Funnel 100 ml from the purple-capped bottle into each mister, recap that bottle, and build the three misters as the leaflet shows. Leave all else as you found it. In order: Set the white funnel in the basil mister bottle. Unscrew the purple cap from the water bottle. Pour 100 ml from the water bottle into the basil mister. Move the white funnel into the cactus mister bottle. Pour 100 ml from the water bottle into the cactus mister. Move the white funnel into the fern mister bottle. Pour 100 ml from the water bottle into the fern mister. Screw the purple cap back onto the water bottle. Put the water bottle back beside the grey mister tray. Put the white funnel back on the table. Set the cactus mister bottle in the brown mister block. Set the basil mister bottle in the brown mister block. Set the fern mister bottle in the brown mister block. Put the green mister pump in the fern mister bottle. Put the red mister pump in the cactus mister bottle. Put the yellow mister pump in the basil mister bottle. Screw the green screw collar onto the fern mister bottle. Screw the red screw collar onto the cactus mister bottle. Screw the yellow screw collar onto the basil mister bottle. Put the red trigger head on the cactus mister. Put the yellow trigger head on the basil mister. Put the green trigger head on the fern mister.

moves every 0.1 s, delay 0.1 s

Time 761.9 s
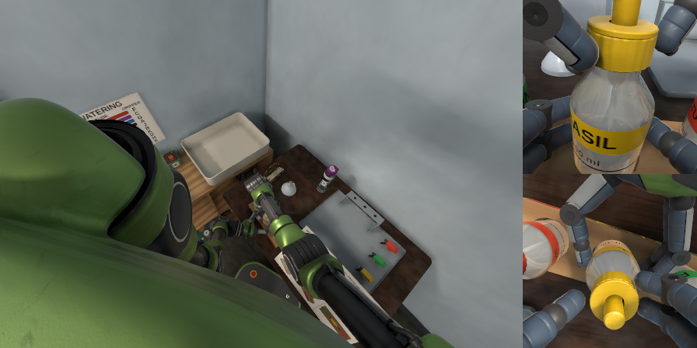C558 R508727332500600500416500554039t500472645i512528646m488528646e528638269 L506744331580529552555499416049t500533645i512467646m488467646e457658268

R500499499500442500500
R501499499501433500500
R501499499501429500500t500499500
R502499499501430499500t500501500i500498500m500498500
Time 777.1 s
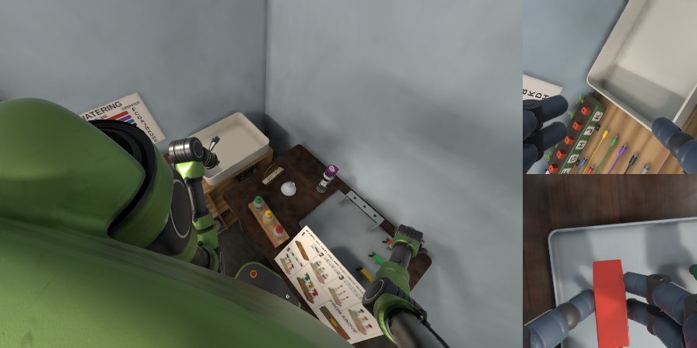C558 R658741298513598484422500438017t500483644i512517646m488517646e579650243 L439659374468563571572565475066t500542645i512459647m488459646e458657266

hold
hold
hold
hold
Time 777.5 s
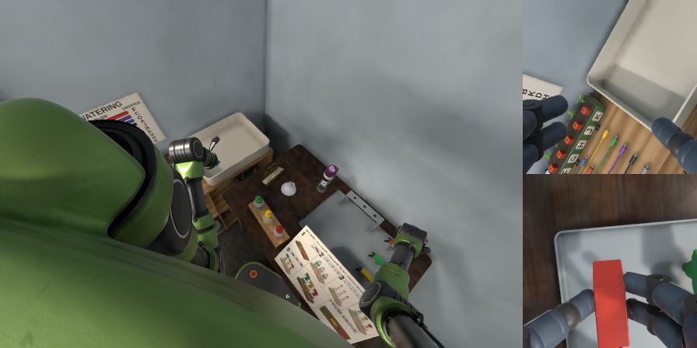C558 R657739298513598484422500438017t500483644i512517646m488517646e578651242 L439659374468563571572565475066t500542645i512459647m488459646e458657266

hold
hold
hold
hold
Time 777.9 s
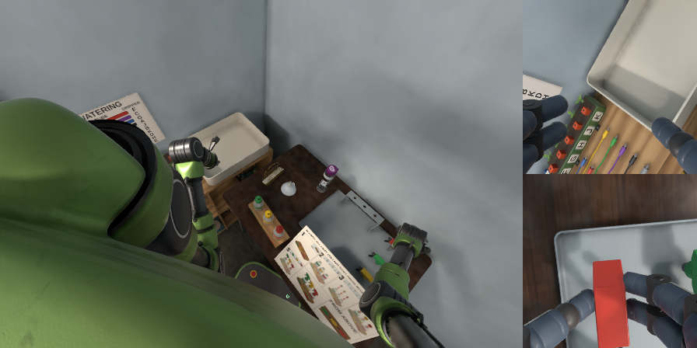C558 R657739298513598484422500438017t500483644i512517646m488517646e578651242 L439659374468563571572565475066t500542645i512459647m488459646e458657266

hold
R498494499
R495487500499501500500
R481480503496502501500
